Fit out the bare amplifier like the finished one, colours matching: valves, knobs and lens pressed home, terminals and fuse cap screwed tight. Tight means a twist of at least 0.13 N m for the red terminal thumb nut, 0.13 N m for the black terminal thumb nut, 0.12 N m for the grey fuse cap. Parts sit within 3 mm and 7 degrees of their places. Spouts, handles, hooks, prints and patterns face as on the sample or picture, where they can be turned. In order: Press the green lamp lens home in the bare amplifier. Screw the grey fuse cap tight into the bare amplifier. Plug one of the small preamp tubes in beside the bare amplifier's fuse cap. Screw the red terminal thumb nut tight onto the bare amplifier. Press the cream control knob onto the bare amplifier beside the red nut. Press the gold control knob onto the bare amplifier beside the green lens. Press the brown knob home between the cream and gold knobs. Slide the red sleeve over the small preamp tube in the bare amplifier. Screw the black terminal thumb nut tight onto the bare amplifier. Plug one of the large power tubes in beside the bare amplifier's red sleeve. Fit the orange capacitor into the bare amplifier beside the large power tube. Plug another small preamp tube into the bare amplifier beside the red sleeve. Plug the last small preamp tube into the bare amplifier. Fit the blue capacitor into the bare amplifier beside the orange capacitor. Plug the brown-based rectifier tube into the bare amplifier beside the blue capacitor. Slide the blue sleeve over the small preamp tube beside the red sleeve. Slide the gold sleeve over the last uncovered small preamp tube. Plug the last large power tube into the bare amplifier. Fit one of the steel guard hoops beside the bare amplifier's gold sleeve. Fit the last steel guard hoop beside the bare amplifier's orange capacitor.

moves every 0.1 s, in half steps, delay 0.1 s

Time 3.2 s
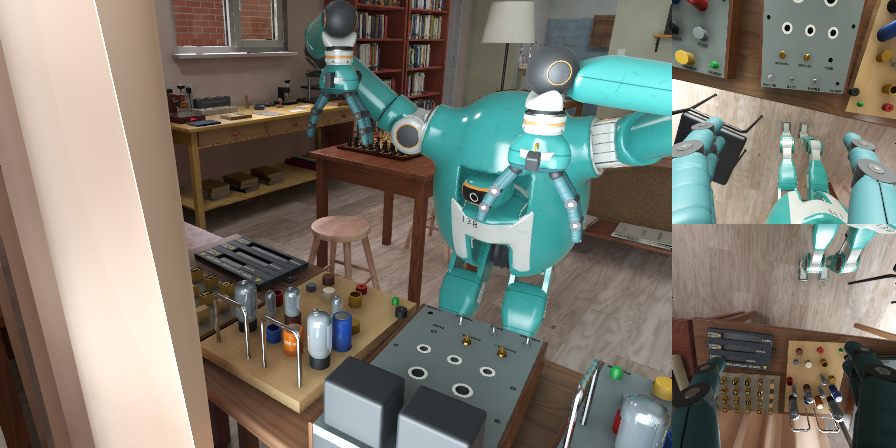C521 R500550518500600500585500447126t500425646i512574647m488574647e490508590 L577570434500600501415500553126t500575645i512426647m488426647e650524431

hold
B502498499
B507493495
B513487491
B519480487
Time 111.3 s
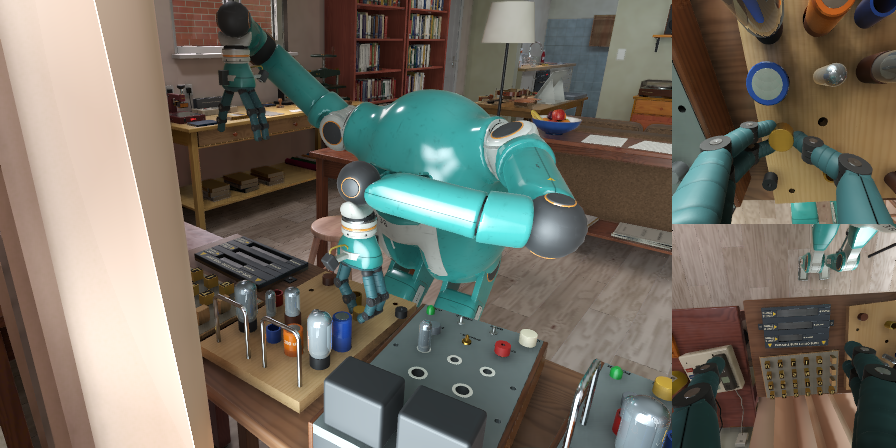C521 R444551531500600500575500433126t500425646i512574647m488574647e447507604 L511613440503600498433504574014t500516644i512484646m488485646e577564414

L591472485500490498500e591464493
L597480485500490498500
L597484483500490500500
L597488483502490498500
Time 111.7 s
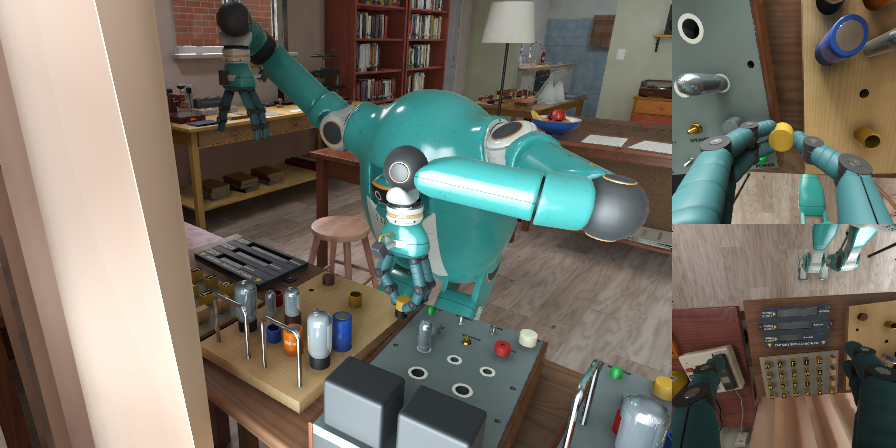C521 R444551531500600500575500433126t500425646i512574647m488574647e447507604 L531607436504600497428505569014t500516644i512484646m488485646e596556413

L591488485500490498500
L581492487500490498500
L563500490
L538508494500496500500
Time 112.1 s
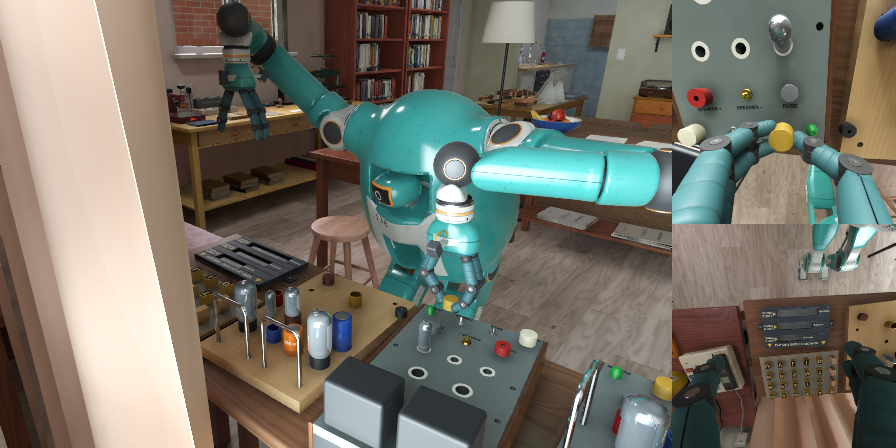C521 R444551531500600500575500433126t500425646i512574647m488574647e447507604 L551605433505600497423505564014t500516644i512484646m488485646e622546419

L516508497500498500500
L503504497
hold
hold
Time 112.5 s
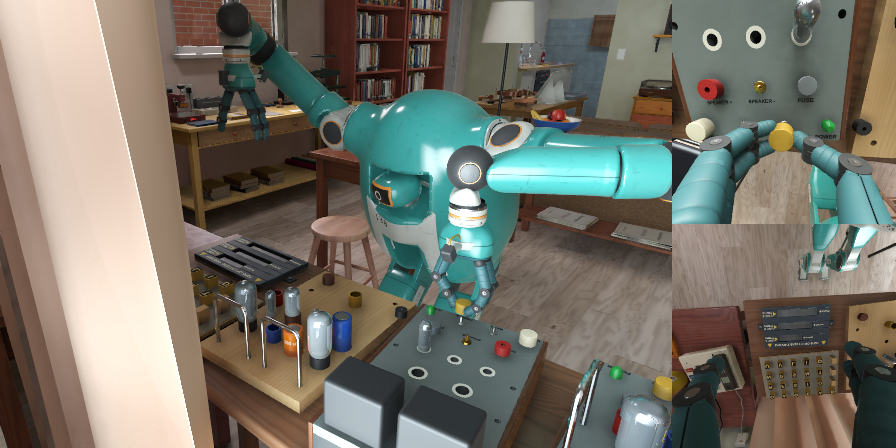C521 R444551531500600500575500433126t500425646i512574647m488574647e447507604 L553607432504600497423505563014t500516644i512484646m488485646e624544421

hold
L500502500500500498500
L498502502497500497500
L497506503
L498510500t500471484i500526487
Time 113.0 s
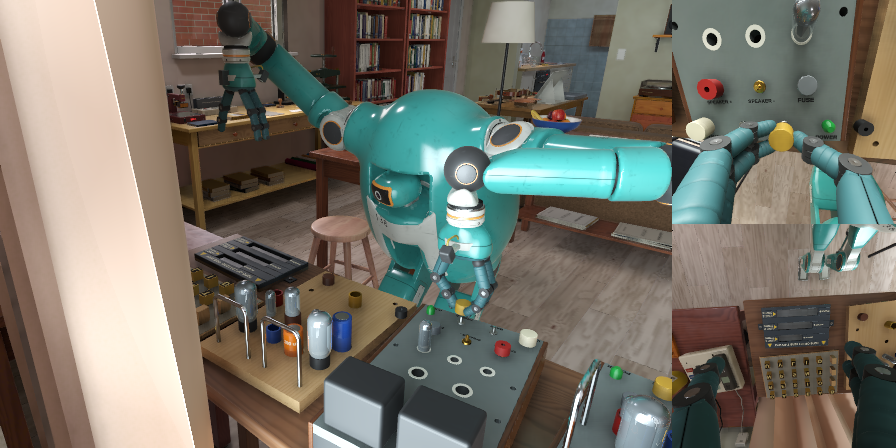C521 R444551531500600500575500433126t500425646i512574647m488574647e447507604 L553607432506600496423507563014t500516644i512484646m488485646e623545420

L500512500
L500510500
L500510500
L500512500
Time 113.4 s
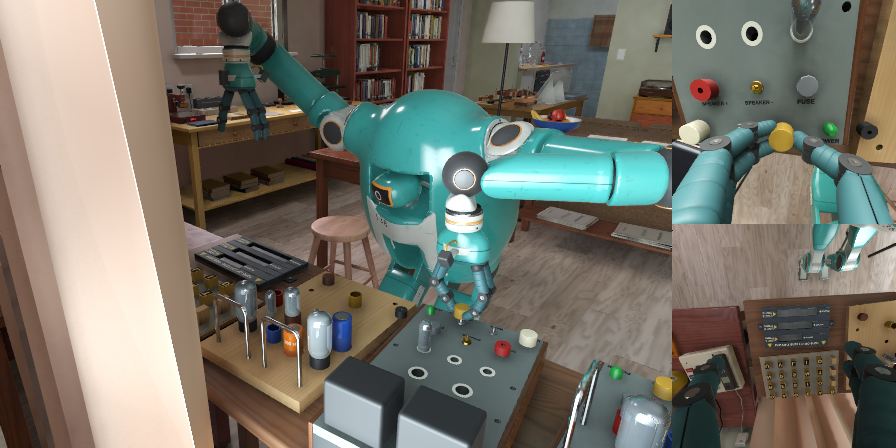C521 R444551531500600500575500433126t500425646i512574647m488574647e447507604 L553609432506600496423507563014t500516644i512484646m488485646e623547420

L500512500
L500512500
L500510500
L500510500
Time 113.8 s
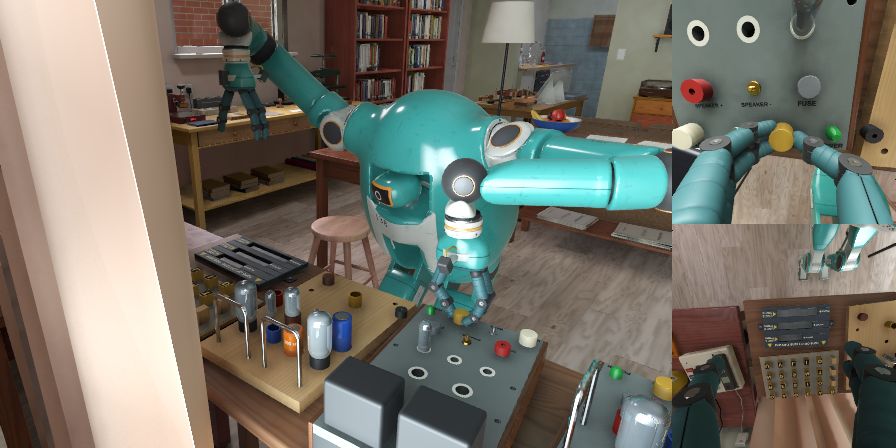C521 R444551531500600500575500433126t500425646i512574647m488574647e447507604 L553612432506600496423507563014t500516644i512484646m488485646e623548419

L500516500
L500518500
L500522500t500471484i500525489
L500526500
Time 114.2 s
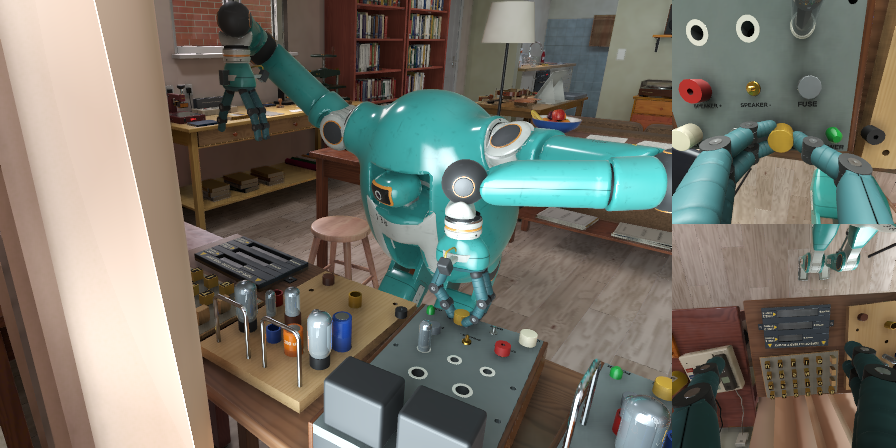C521 R444551531500600500575500433126t500425646i512574647m488574647e447507604 L553612432506600495423507563013t500515643i512484645m488485645e623548419

L500502498500500500500
hold
hold
L500502498500500500500
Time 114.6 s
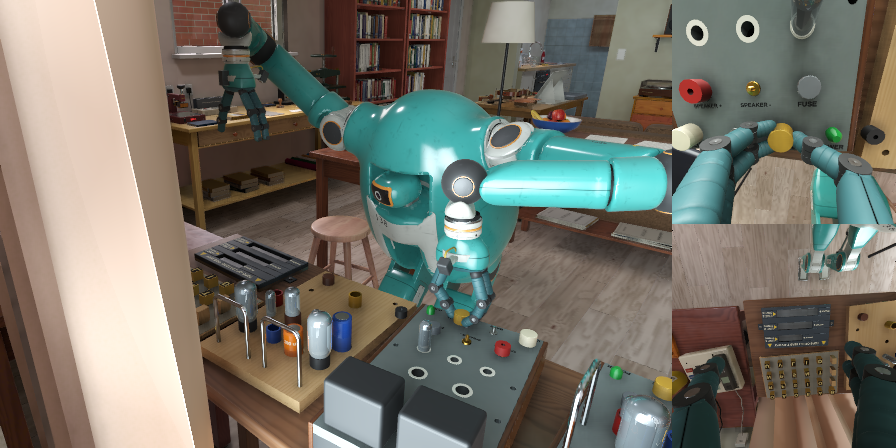C521 R444551531500600500575500433126t500425646i512574647m488574647e447507604 L553612433506600495423507563014t500515643i512484646m488485646e622548419

hold
hold
L500502500502500500500
L500500500
hold
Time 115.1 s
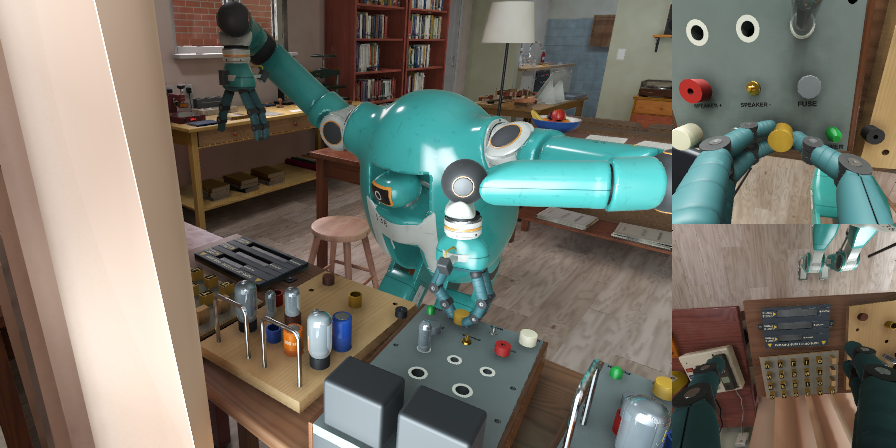C521 R444551531500600500575500433126t500425646i512574647m488574647e447507604 L553612433506600496423507563014t500515643i512484646m488485646e622548419

hold
Lt500477489i500519492m500519492
L500502500t500492497i500507498m500507498
Lt500501500i500499500m500499500
Lt500502500i500498500m500498500
Lt500503500i500497500m500497500
L500502500t500504500i500497500m500497500
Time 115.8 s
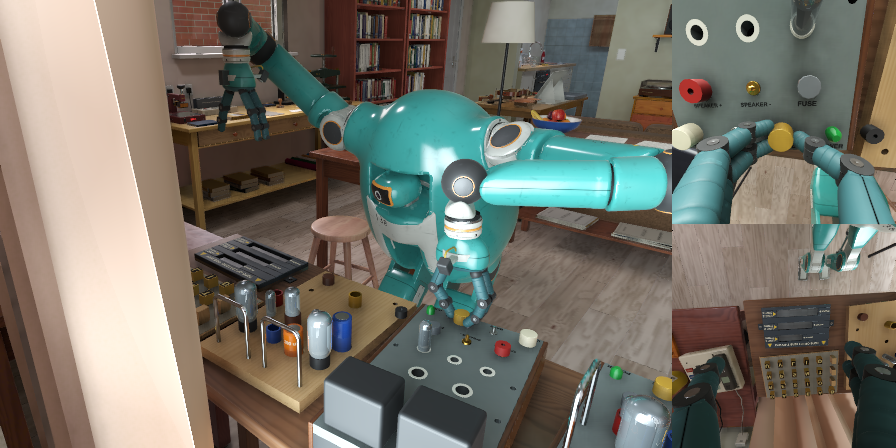C521 R444551531500600500575500433126t500425646i512574647m488574647e447507604 L553612433506600496423507563019t500518644i512481646m488482646e622548419

L500492500t500508501i500494500m500493500
L498478502t500510501m500492500
L491460508t500506501m500495500
L478454519500498500500t500502501
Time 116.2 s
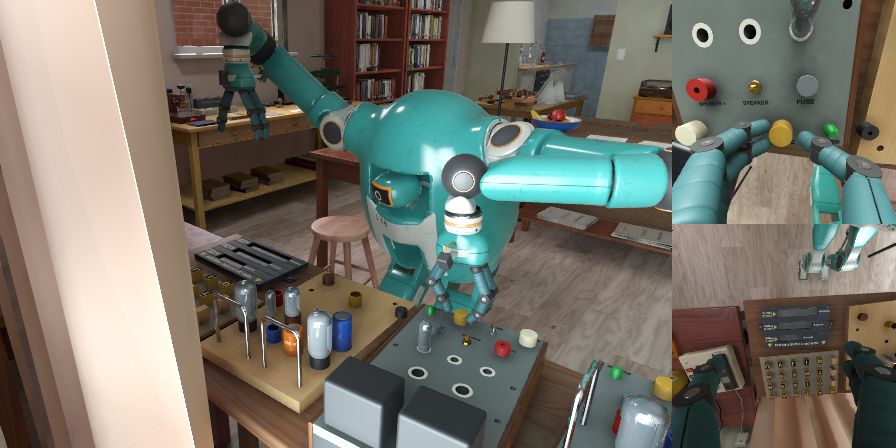C521 R444551531500600500575500433126t500425646i512574647m488574647e447507604 L552607433506600496423507563034t500526645i512475646m488475646e622547419

L455472540500496500500
L437496559500494500500
L426510565500494500500
L424514567502494502500e382538484
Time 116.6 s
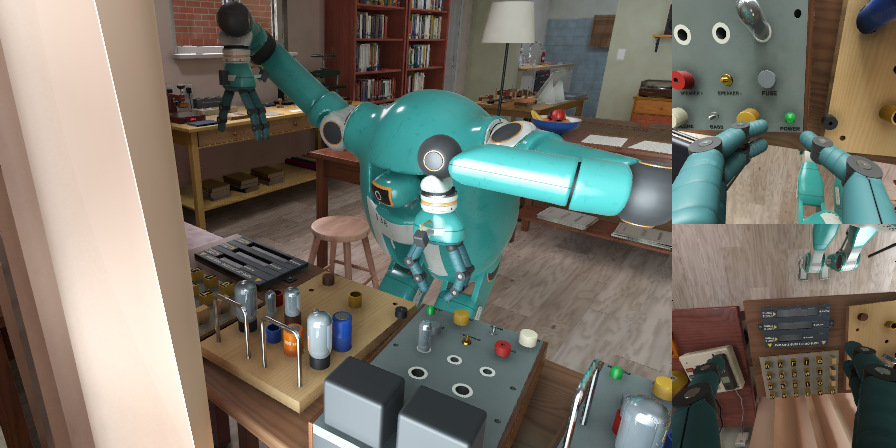C521 R444551531500600500575500433126t500425646i512574647m488574647e447507604 L542604443506600496421507560034t500526645i512475646m488475646e610552415

L426516567502492502500e388526493
L428514567500492502500e390506501
L428516567500494502500e391504509
L428516567500494502500e393514517
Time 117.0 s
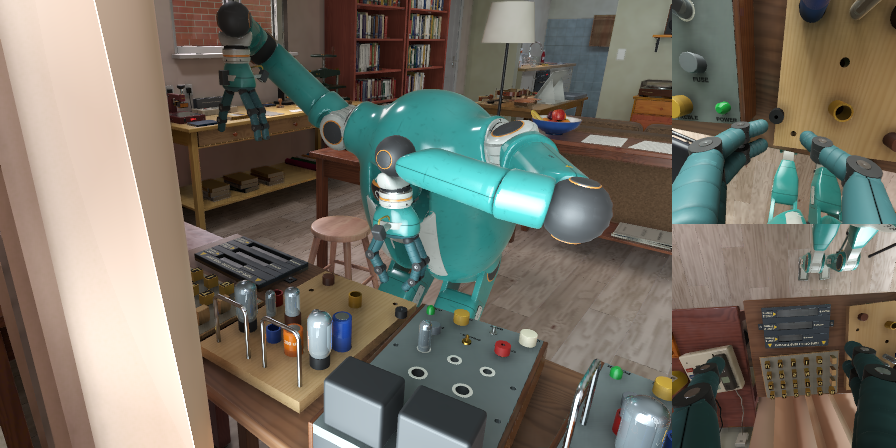C521 R444551531500600501575500433126t500425646i512574647m488574647e447507604 L524608459506600497417507556034t500526645i512475646m488475646e578557414

L426514567502494502500e397504524
L428514565502494502500e402490531
L428514565500494502500e408496536
L428516567500494502500e409508544
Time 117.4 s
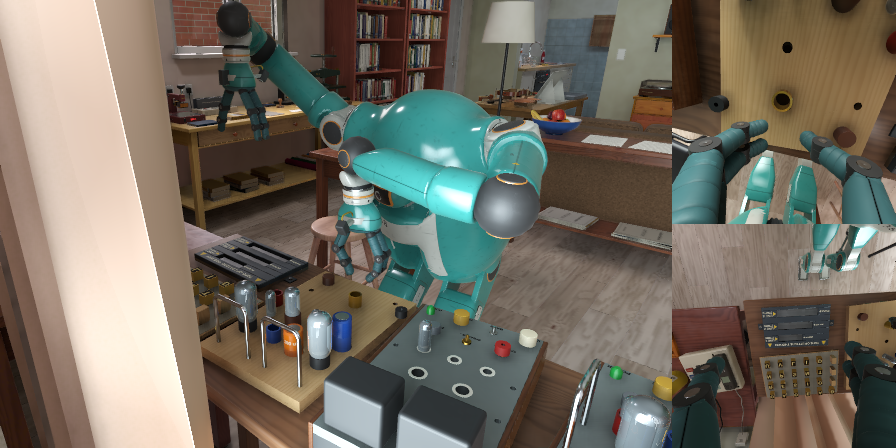C521 R444551531500600500575500433126t500425646i512574647m488574647e447507604 L508611474506600498415506552034t500526645i512475646m488475646e556558420

L435516559500494502500
L447516548500496502500
L464516532
L481514518500498502500
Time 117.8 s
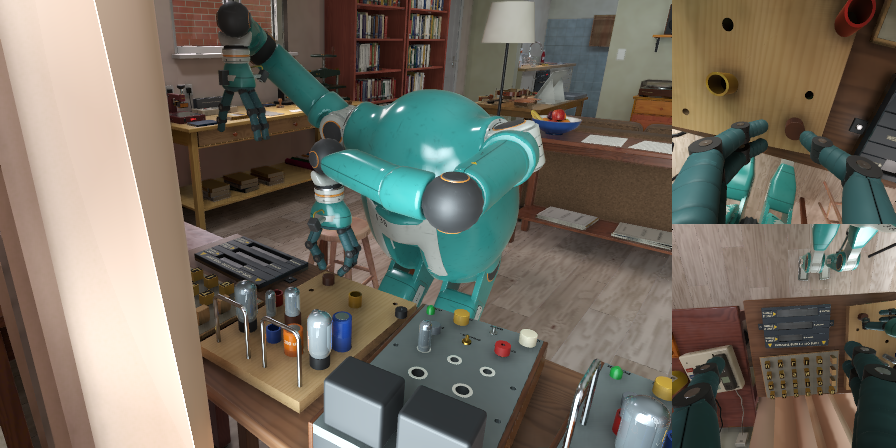C521 R444551531500600500575500433126t500425646i512574647m488574647e447507604 L496615485505600498413506549034t500526645i512475646m488475646e542560429

L493508508
hold
hold
L500508500
L498514500502500502500
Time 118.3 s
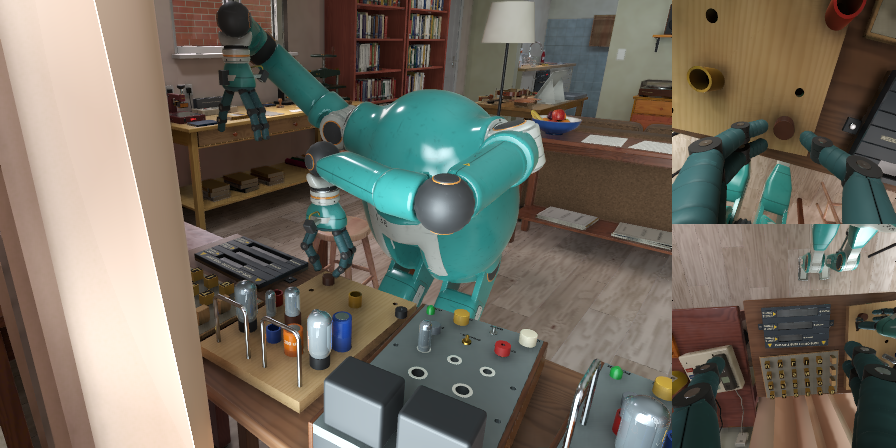C521 R444551531500600500575500433126t500425646i512574647m488574647e447507604 L496616486505600498413505549034t500526645i512475646m488475646e541561430

L498520500
L500520498
L500518500
L500512500
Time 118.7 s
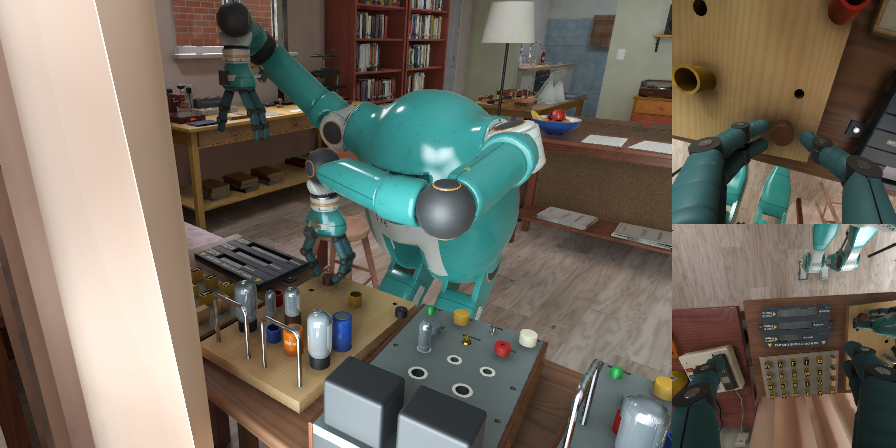C521 R444551531500600500575500433126t500425646i512574647m488574647e447507604 L495620486504600499413504549034t500526645i512475646m488475646e542563429

hold
hold
hold
Lt500495500i500504500m500504500
hold
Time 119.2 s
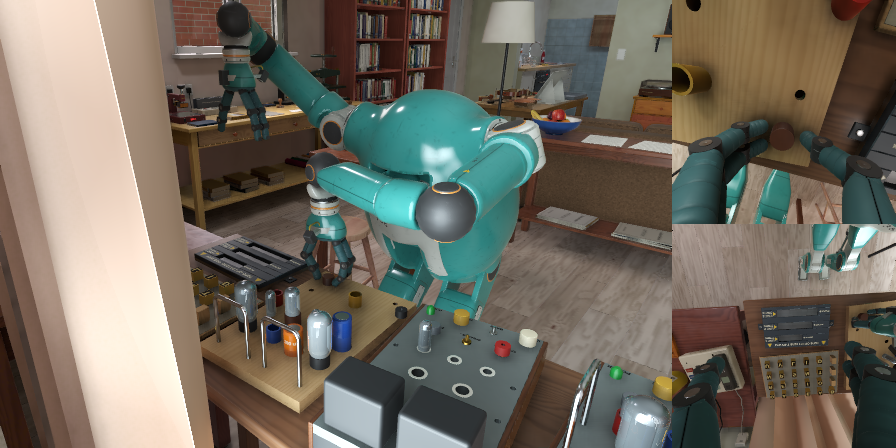C521 R444551531500600500575500433126t500425646i512574647m488574647e447507604 L495621486504600499413504549034t500526645i512475646m488475646e542564430

Li500504500
Lt500495500i500504500m500504500
Lt500496500i500504500m500504500
Lt500496500i500504500
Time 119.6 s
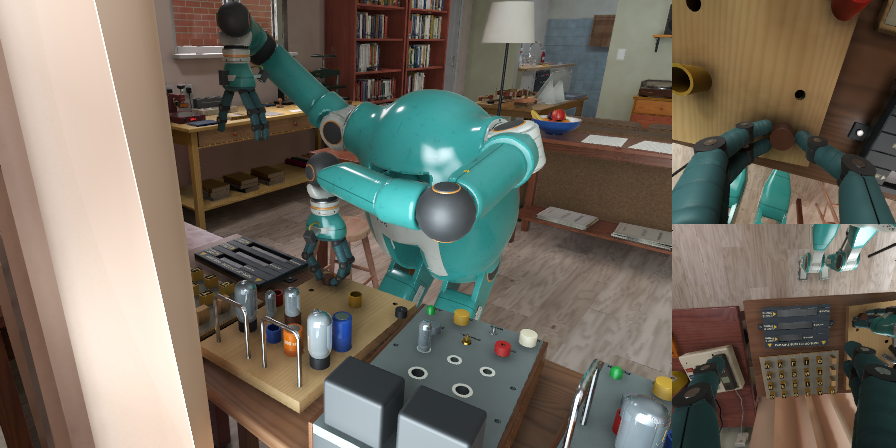C521 R444551531500600500575500433126t500425646i512574647m488574647e447507604 L495621486504600499413504549022t500519645i512480646m488480646e542564430

Lt500495500i500504500m500504500
Lt500501500i500499500m500504500
Lt500494498i500505499m500504499
Lt500481491i500515494m500513495
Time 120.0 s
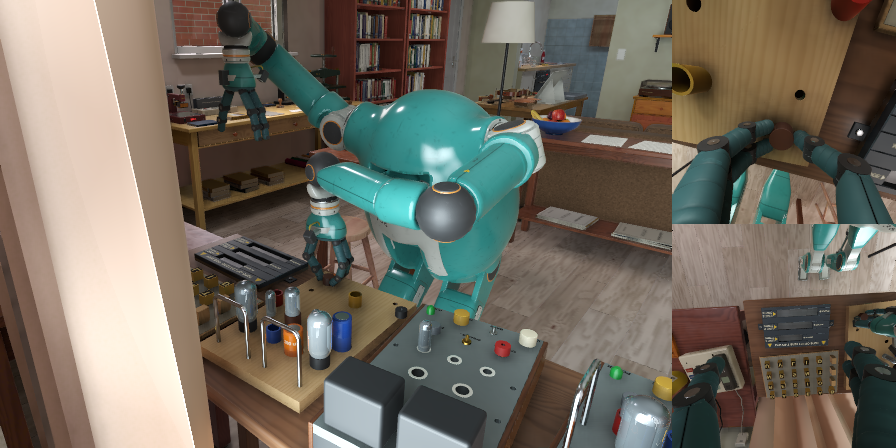C521 R444551531500600500575500433126t500425646i512574647m488574647e447507604 L495621486504600499413504549020t500519646i512481647m488482647e542564430

Lt500475488i500520492m500517493
Li500518493
L500494500i500518493m500518493
L502484498
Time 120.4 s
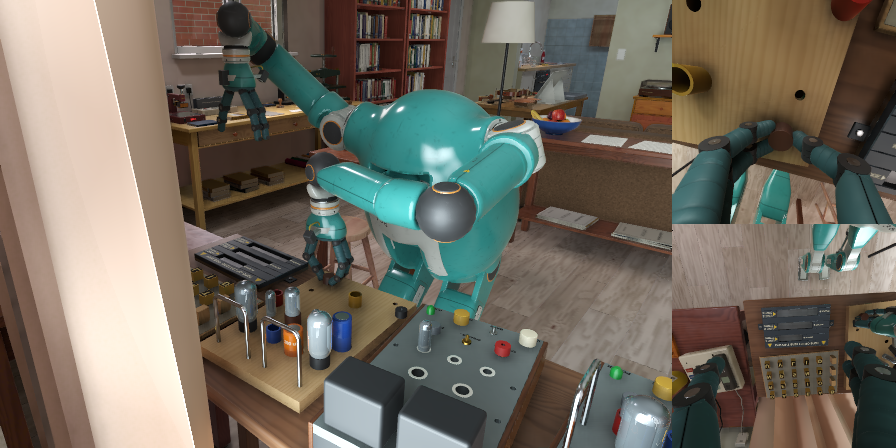C521 R444551531500600500575500433126t500425646i512574647m488574647e447507604 L495621486504600499413504549016t500516644i512483646m488483646e542564430

L514474487500494500500
L533466472500488500500
L552468456500482500500
L565476443500476500500
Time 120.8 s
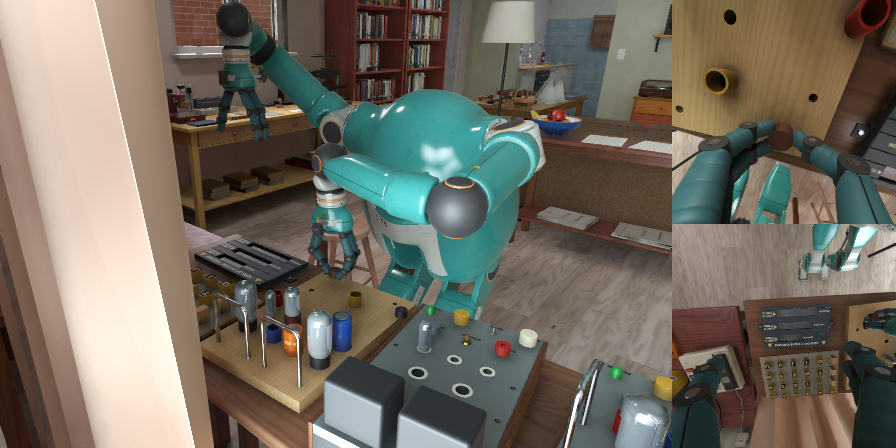C521 R444551531500600500575500433126t500425646i512574647m488574647e447507604 L502614480504600499409504541016t500516644i512483646m488483646e549560424

L572482435500474498500
L574484433500474498500
L576484433500474498500
L576486435500474500500
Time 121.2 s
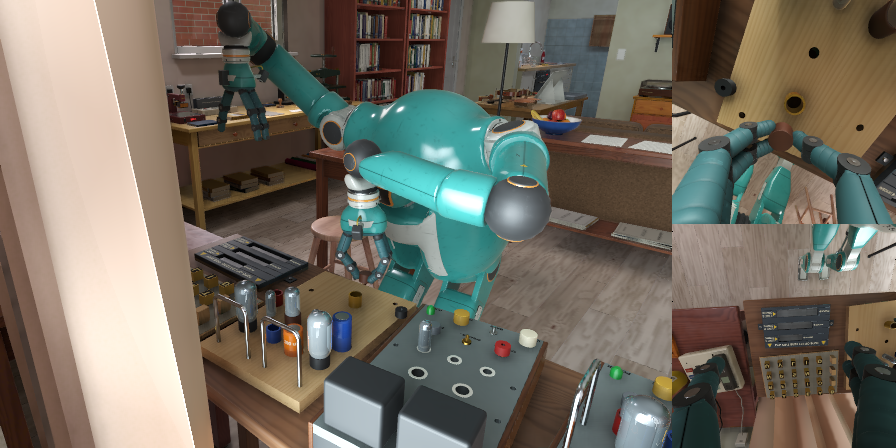C521 R444551531500600500575500433126t500425646i512574647m488574647e447507604 L518610465505600500403504522016t500516644i512483646m488483646e571557415

L576486435500474500500
L576484435502474498500e617466491
L574484433500474498500e617462501
L574484433500472498500e617462512
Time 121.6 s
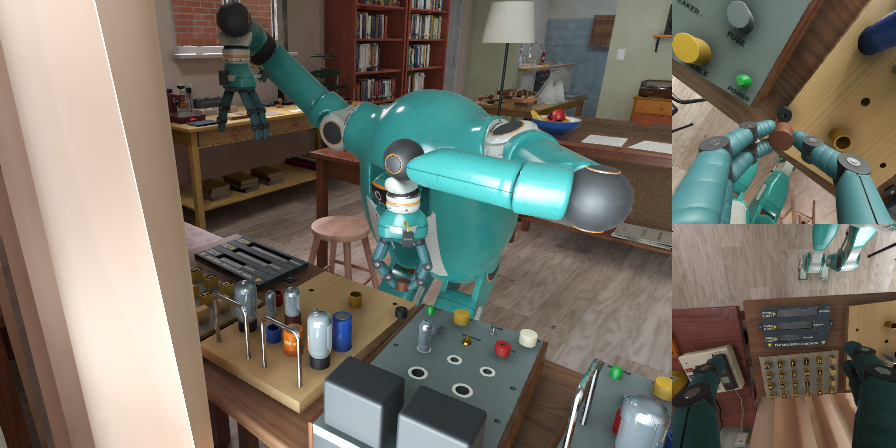C521 R444551531500600500575500433126t500425646i512574647m488574647e447507604 L532607453505600501400505505016t500516644i512483646m488483646e590553413

L576484435500472498500e615458522
L576486435500474498500
L576484433500474498500
L574486433500474500500
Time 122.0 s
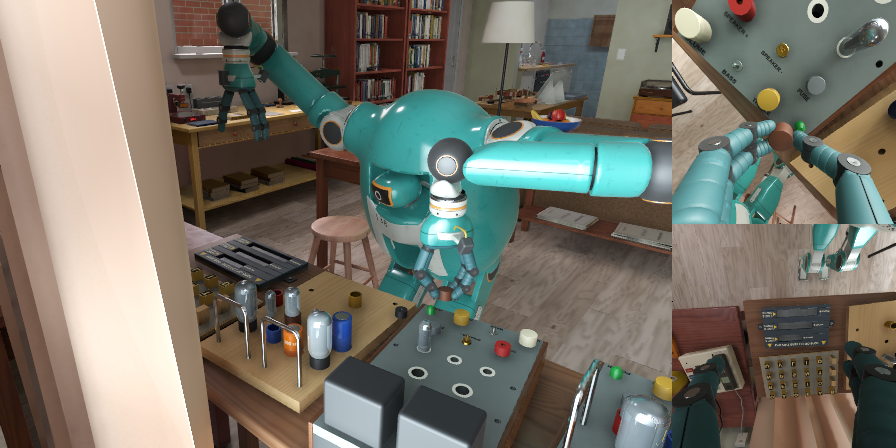C521 R444551531500600500575500433126t500425646i512574647m488574647e447507604 L551604436505600502402506482016t500516644i512483646m488483646e621541420

L569492438500476500500
L562506446500478498500
L545516462500484498500
L521522481
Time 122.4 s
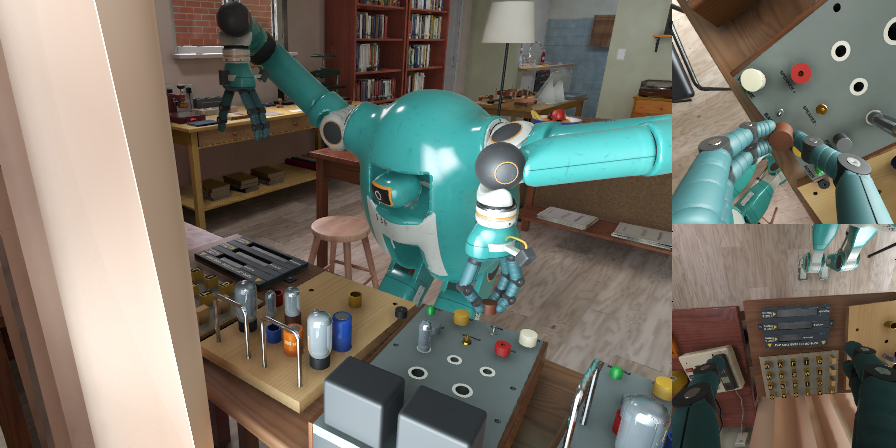C521 R444551531500600500575500433126t500425646i512574647m488574647e447507604 L564604425505600503406506466016t500516644i512483646m488483646e635534429

L505518493498498500500
hold
L500502500
Lm500519492
hold
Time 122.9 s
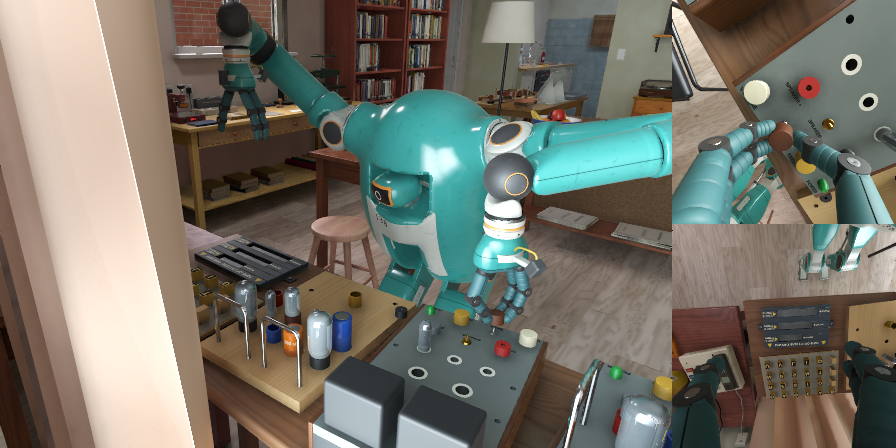C521 R444551531500600500575500433126t500425646i512574647m488574647e447507604 L564607424505600503406505465016t500516644i512483646m488483646e635534429

hold
L500502500
L498506500
L498510500
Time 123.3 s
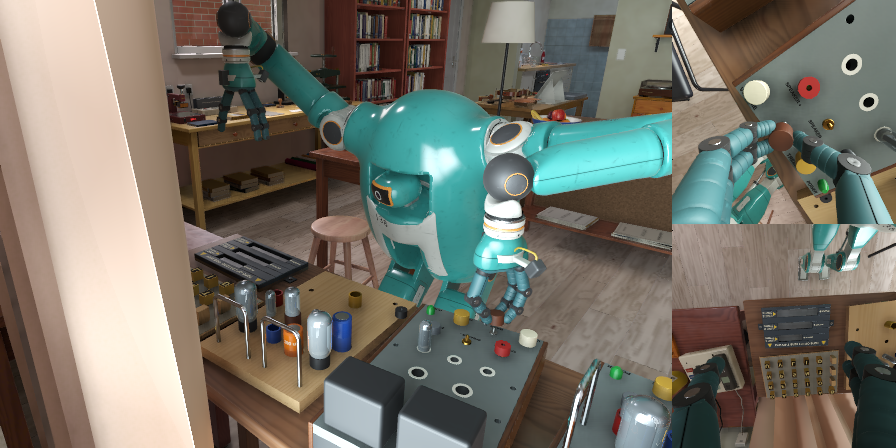C521 R444551531500600500575500433126t500425646i512574647m488574647e447507604 L564607424505600503406505465015t500516644i512483646m488483646e635534429

L500512500
L502512500
L500510500502498500500
L500510500
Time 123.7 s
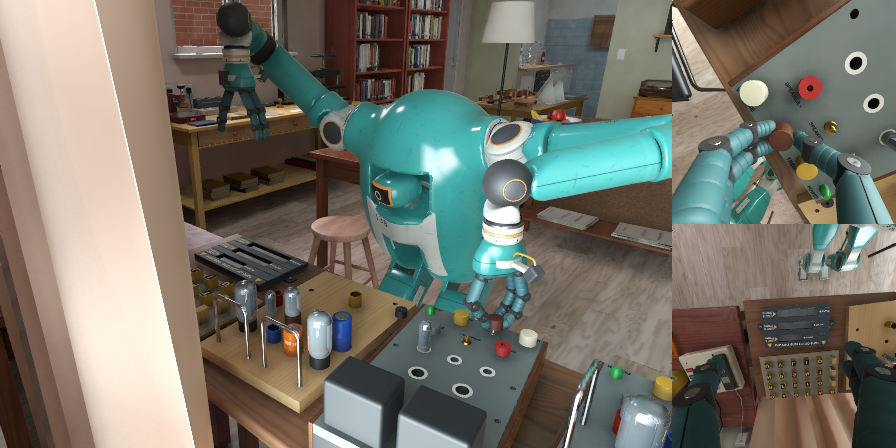C521 R444551531500600500575500433126t500425646i512574647m488574647e447507604 L564610424505600503406505465015t500516644i512483646m488483646e635535428

L500512500500500500500
L500512500
L500510500
L500514500t500476488i500520492m500521491
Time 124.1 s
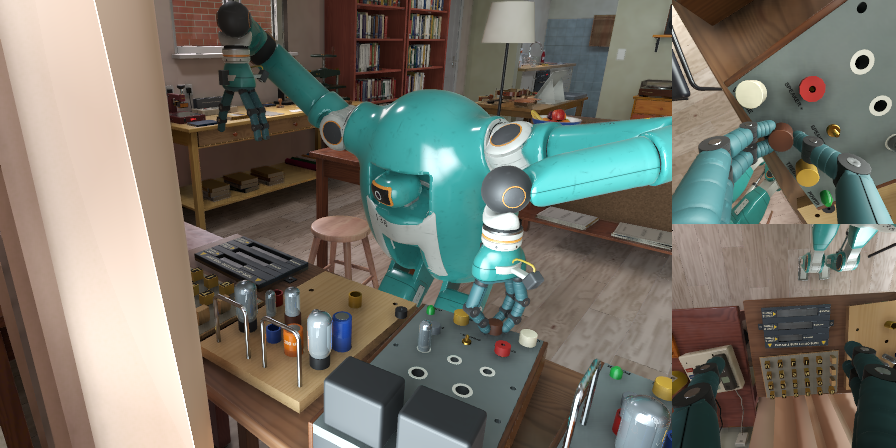C521 R444551531500600500575500433126t500425646i512574647m488574647e447507604 L564612424505600503407506465015t500515644i512483646m488483646e634536428

L500518500t500473486i500522491m500523490
L500520500t500470484i500525489m500525488
L500524500t500470483m500524490
L500528500
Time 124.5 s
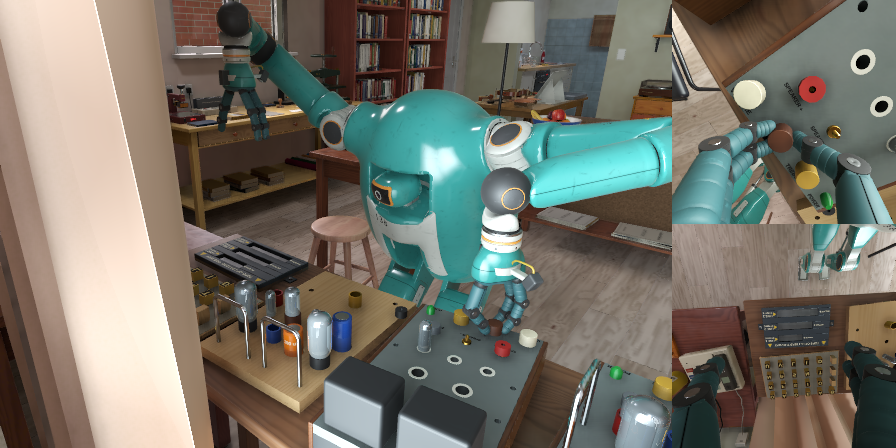C521 R444551531500600500575500433126t500425646i512574647m488574647e447507604 L564612424505600503407505464014t500514644i512483646m488483645e634536428

L500502498500500500500
L502500500
hold
L500504500500500500500
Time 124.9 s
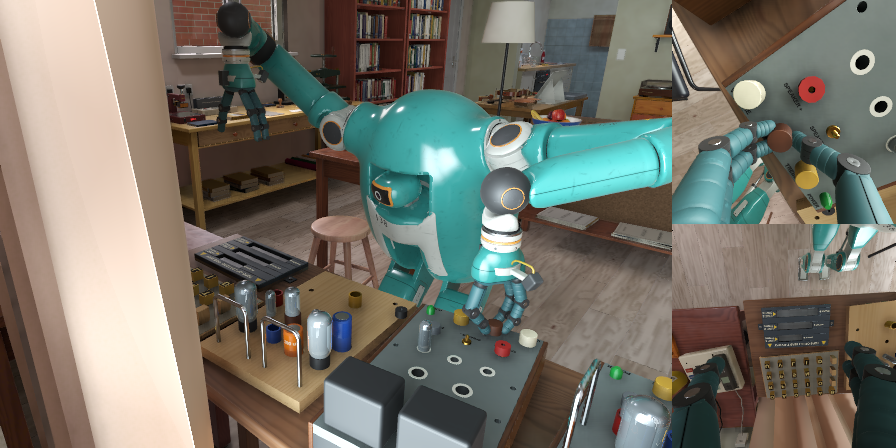C521 R444551531500600500575500433126t500425646i512574647m488574647e447507604 L564612424505600503407505464014t500514644i512483646m488483645e634536428

hold
hold
L502502502
L502500502
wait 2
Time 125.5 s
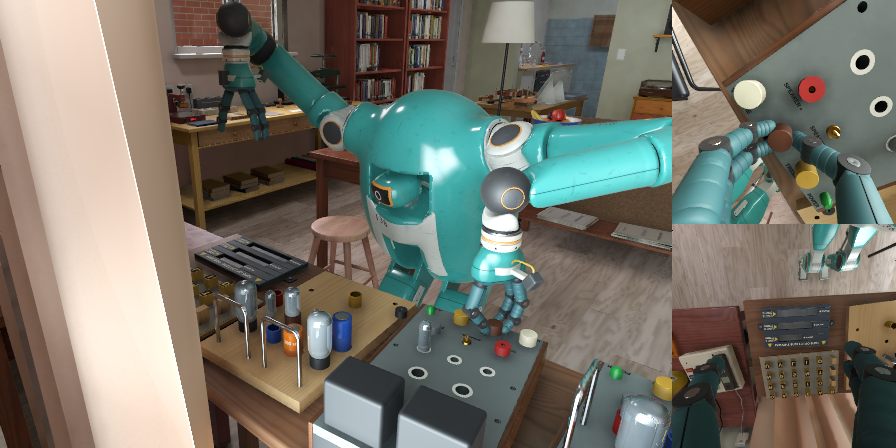C521 R444551531500600500575500433126t500425646i512574647m488574647e447507604 L564612424505600503407506464017t500516644i512482646m488482646e634536428

Lt500484493i500513496m500513496
L500502502t500499500i500501500m500501500
Lt500501500i500499500m500499500
Lt500502500i500497500m500497500
L500504500t500503500i500496500m500496500
L500502500t500507500i500494500m500494500
L500490500t500509501i500494500m500493501
L498476502t500510501i500496500m500496501
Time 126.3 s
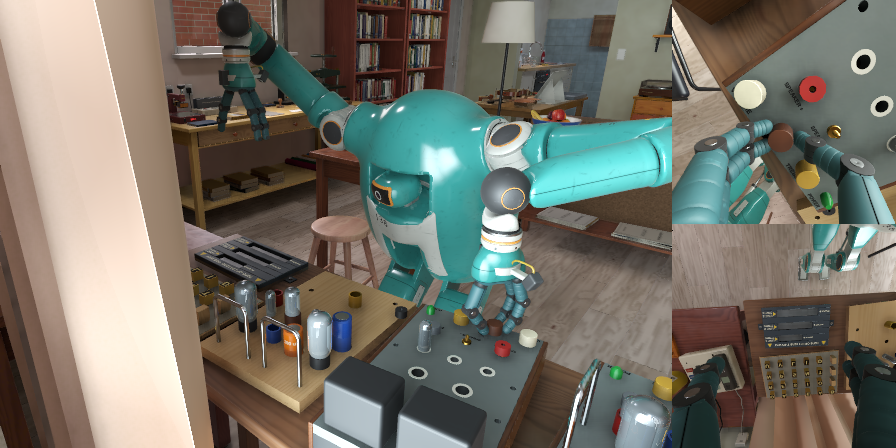C521 R444551531500600500575500433126t500425646i512574647m488574647e447507604 L564612424505600503407506464026t500520644i512478646m488478646e634536428

L487458505t500505501
L468448513500498500500t500501500
L438462526
L413482535502496500500t500499500
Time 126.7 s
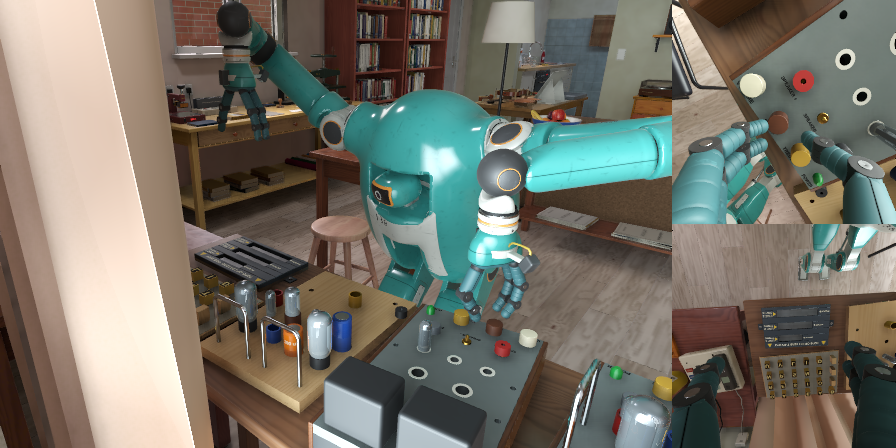C521 R444551531500600500575500433126t500425646i512574647m488574647e447507604 L561604425505600503407505464035t500527645i512475646m488474647e633536427

L402494538502494500500e394546445
L398498540500494500500
L401498542498494500500
L401498542500494500500
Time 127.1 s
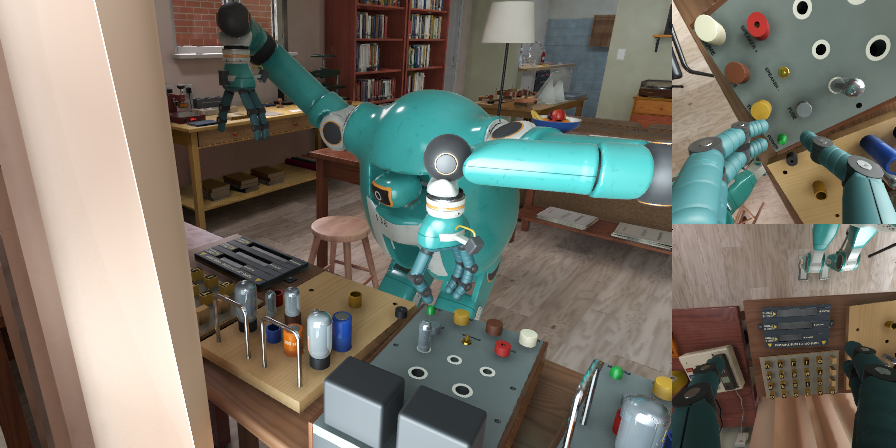C521 R444551531500600500575500433126t500425646i512574647m488574647e447507604 L538601435505600503408506460034t500526645i512475646m488474647e604548414

L403500541500496500500
L401500542500496502500
L401500542500494502500
L402498539500494502500
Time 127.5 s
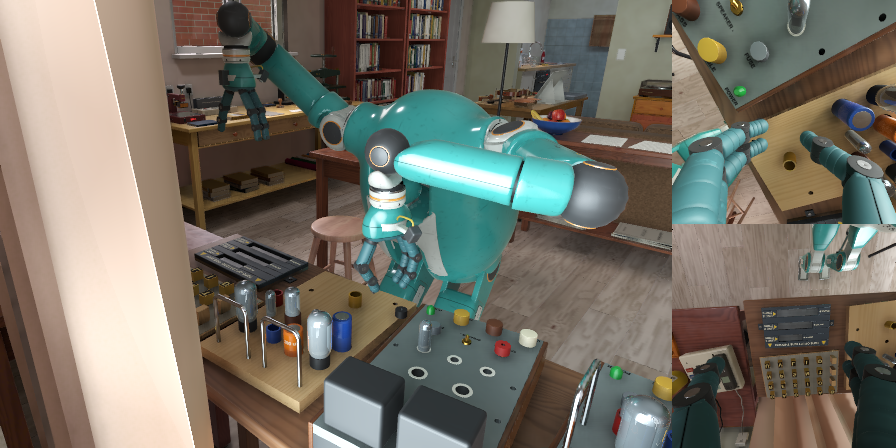C521 R444551531500600500575500433126t500425646i512574647m488574647e447507604 L516601444505600504410506457034t500526645i512475646m488474647e579553413

L402498539500496502500e397498524
L401498542500496500500
L401500542498494500500
L403506541498494502500
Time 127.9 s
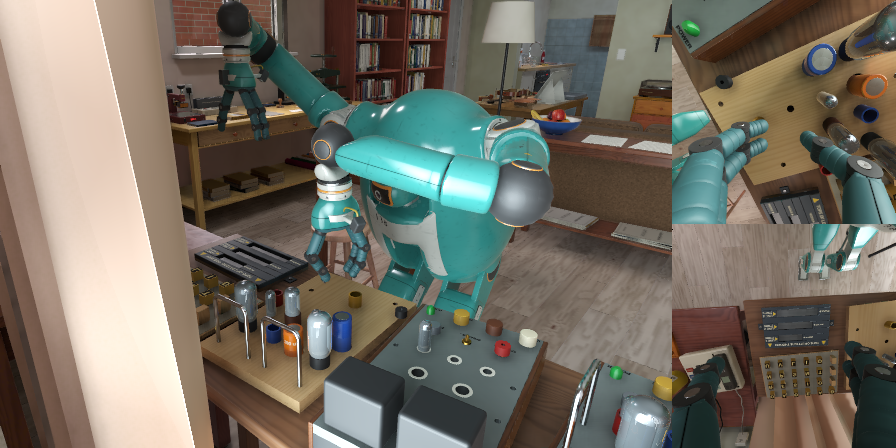C521 R444551531500600500575500433126t500425646i512574647m488574647e447506604 L495601453506600504412507453034t500526645i512475646m488475647e556552420

L404516539500496502500
L408528536500496502500
L429544530500496502500
L451554521
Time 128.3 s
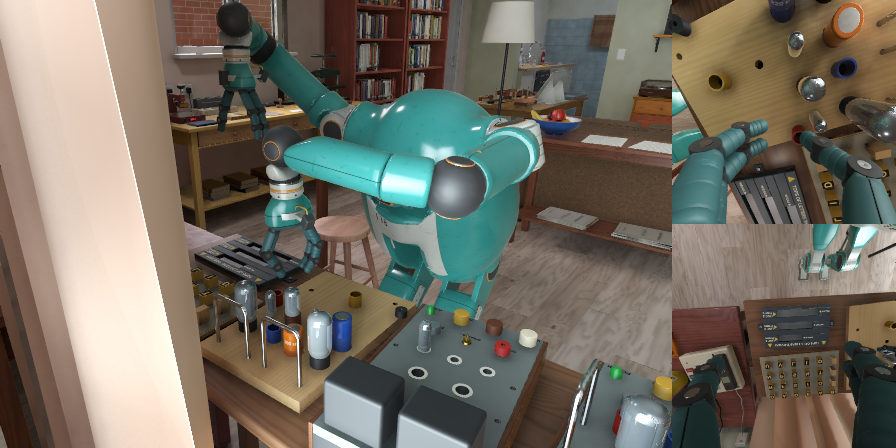C521 R444551531500600500575500433126t500425646i512574647m488574647e447506604 L474605462505600504413506450034t500526645i512475646m488475647e539555431

L475548509
L490532502498498502500
L498516500
L500506500500500500500
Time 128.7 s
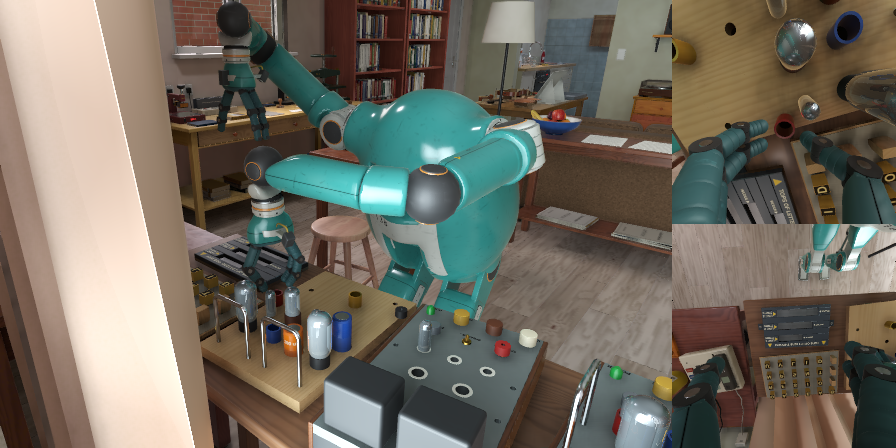C521 R444551531500600500575500433126t500425646i512574647m488574647e447506604 L469614464505600503414506449034t500526645i512475646m488475647e536558434

hold
L502500500
hold
L500506500
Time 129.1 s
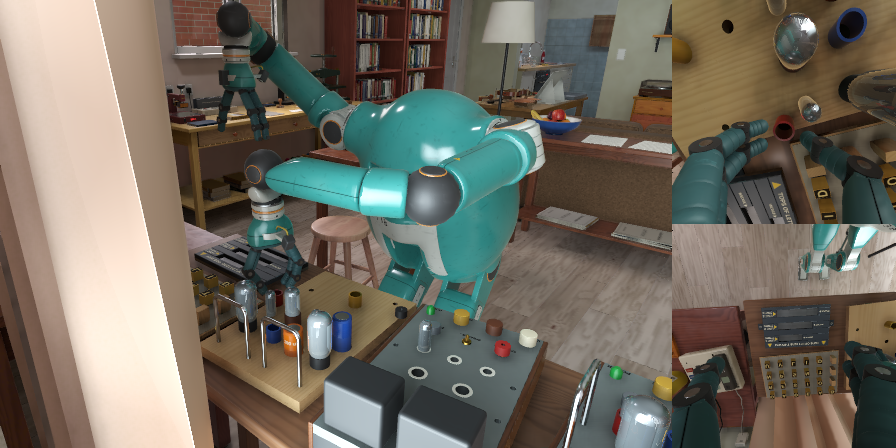C521 R444551531500600500575500433126t500425646i512574647m488574647e447506604 L469615464505600503414506449034t500526645i512475646m488475647e536559434

L500514500
L500520500
L500520498
L500516498
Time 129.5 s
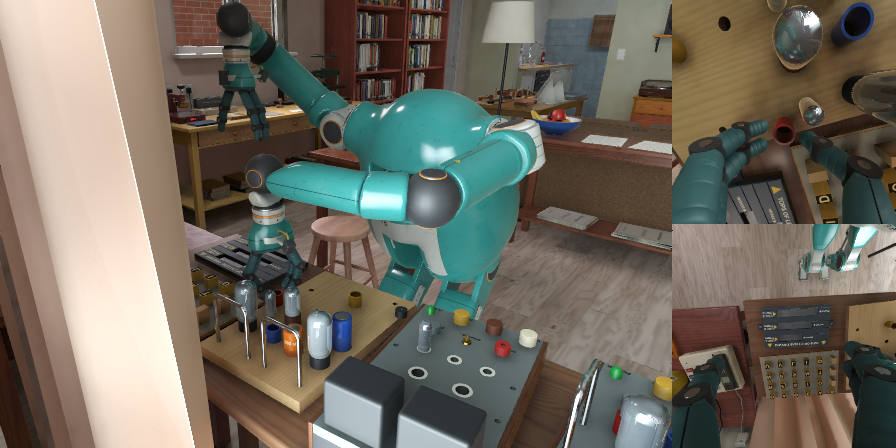C521 R444551531500600500575500433126t500425646i512574647m488574647e447506604 L469618464505600504414506449034t500526645i512475646m488475647e536561434

L500510500
L500506500
hold
hold
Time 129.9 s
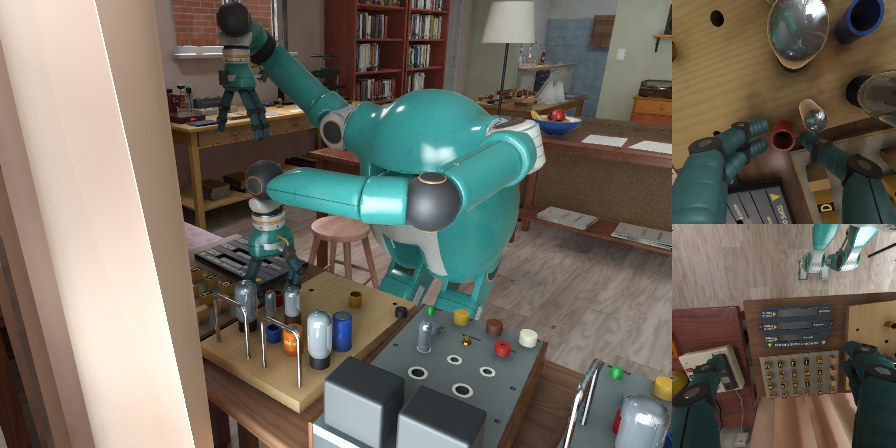C521 R444551531500600500575500433126t500425646i512574647m488574647e447506604 L469620463505600503414506449034t500526645i512475646m488475647e536562434

hold
Lt500496500i500505500m500505500
hold
Lt500496500m500506500
Lt500496500i500505500m500506500
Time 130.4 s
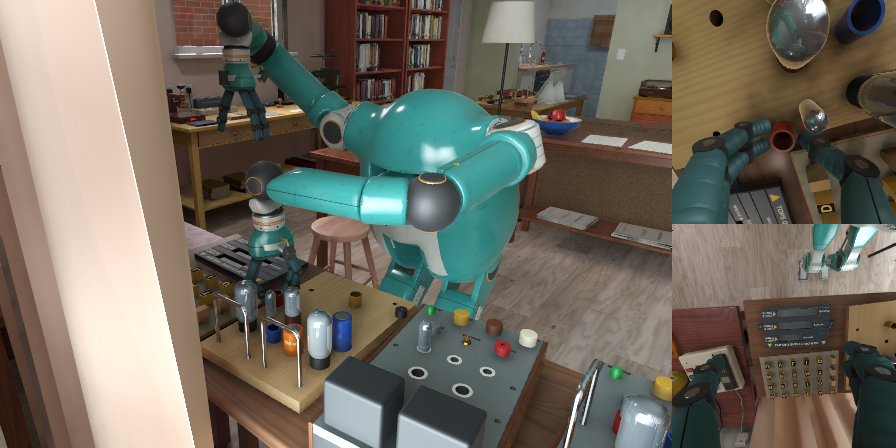C521 R444551531500600500575500433126t500425646i512574647m488574647e447506604 L469620463505600503414506449027t500523645i512479646m488479647e536562434

Lt500496500i500504500m500506500
Lt500496500i500504500m500506500
Lt500501500i500505500m500503500
Lt500501500i500505500m500500499
Lt500496498i500502499m500504498
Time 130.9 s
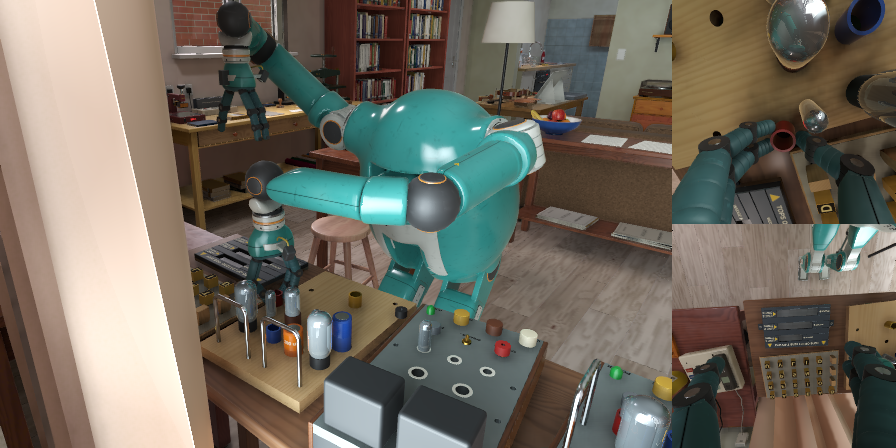C521 R444551531500600500575500433126t500425646i512574647m488574647e447506604 L469620464505600503414506449021t500521646i512483647m488483647e536561434

Lt500488496i500505498m500508497
Lt500485495i500506497m500510497
Lt500487496i500507497m500510497
L500494500i500508497
